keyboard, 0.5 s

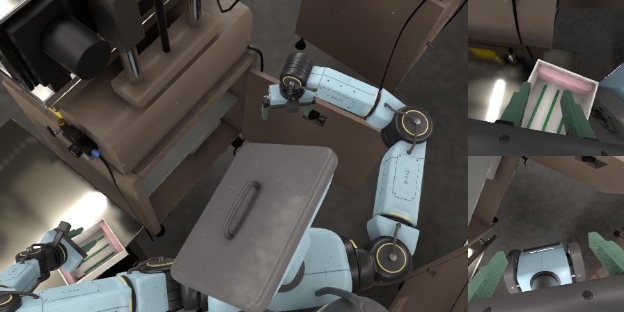R 180 1177 656, 0 100 0, 99 0 12, 110. L -374 1302 324, 32 79 52, 75 12 -65, 41. Camera 1995, 3 91 40, 100 -3 0

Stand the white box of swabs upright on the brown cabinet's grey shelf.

L> a90 r16 s24 k14 e10 j6
